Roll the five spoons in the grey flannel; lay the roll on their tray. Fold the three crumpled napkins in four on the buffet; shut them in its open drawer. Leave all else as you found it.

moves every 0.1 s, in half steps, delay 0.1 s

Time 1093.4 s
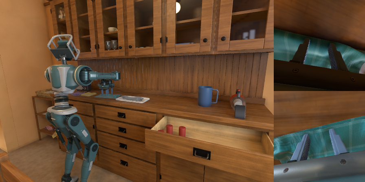C511 R401593678500600500406500535044e446529619 L411593707499600500594501465042e340530683

R498516499 L500516500e501500498
R500512500 L500512500
R500506500
hold
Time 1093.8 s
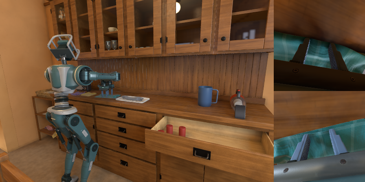C511 R401596678500600500406500535044e446530619 L411596707500600500594500465042e341531682

hold
R500500500 L500502500
R500502500
R500504500 L500504500
R500506500 L500506500
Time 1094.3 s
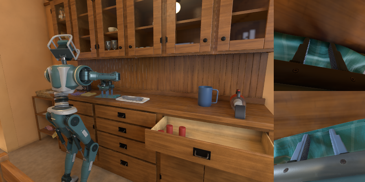C511 R401596678500600500406500535044e446530619 L411596707500600500594500465042e341531682

R500506500 L500506500
R500506500 L500506500
R500506500500500500493 L500506500500502500496
R500508500
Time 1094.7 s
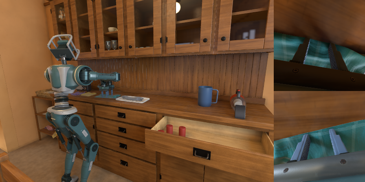C511 R401597678500600500406500535044e445531619 L411597707500600500594500465042e341532682

L500506500500500500500
hold
R500506500500500500497 L500506500500500500495
hold
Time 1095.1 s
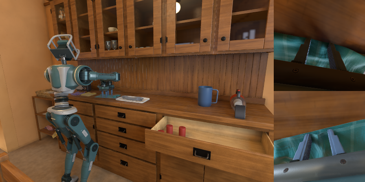C511 R401597678500600500406500535034e445531619 L411597707500600500594500465034e341532682

hold
hold
R500506500499500502494 L500506500500500500495
hold
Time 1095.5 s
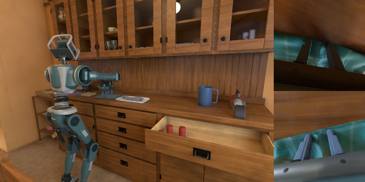C511 R400597678500600500406500535030e445531619 L411597707500600500594500465030e341532682

hold
hold
R500506500500500500496 L499506502498500499495
hold
hold
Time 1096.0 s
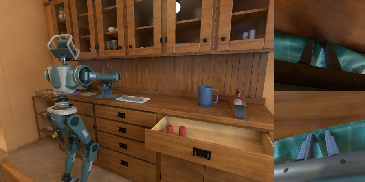C511 R401597678500600500406500535025e445531619 L411597707500600500594500465024e341532682

hold
R500506500499500502495 L502506501500500500496
hold
hold
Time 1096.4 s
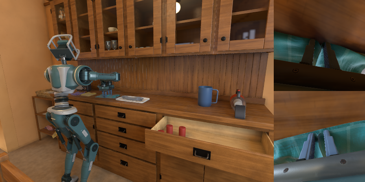C511 R400597678500600500406500535020e445531619 L411597707500600500594500465020e341532682

hold
R500508500500500500495 L500508500500500500495
L500506500
R500506500
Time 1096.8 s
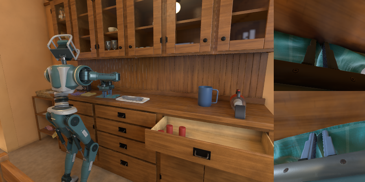C511 R401597678500600500407500535015e445531619 L411597707500600500594500465015e341532682

hold
R500506500500500500495 L499508502500500500496
hold
R500506500499500502497 L500506500500500500496
hold
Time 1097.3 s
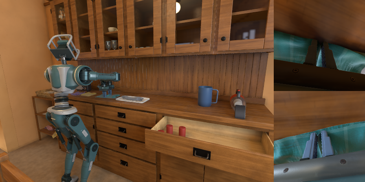C511 R401597678500600501407500536011e445531619 L411597707500600500594500465012e341532682

R500506500500500500495 L499506502499500502495
hold
hold
hold
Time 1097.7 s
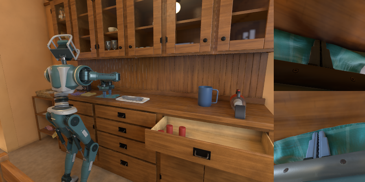C511 R401597678500600501407500536002e445531619 L411597707500600500594500465002e341532682

L499508502
hold
L499506502
R500508500
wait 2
R500504500
R500502500
R502500501
R503498504
R503498508
R502500510
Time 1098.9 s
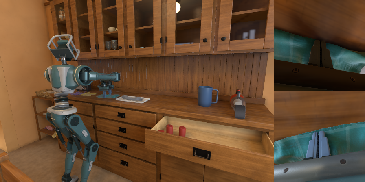C511 R401597679500600500406500535002e446531619 L411597707500600500593500465002e341532682

R503502508
R503504504
hold
R500502500
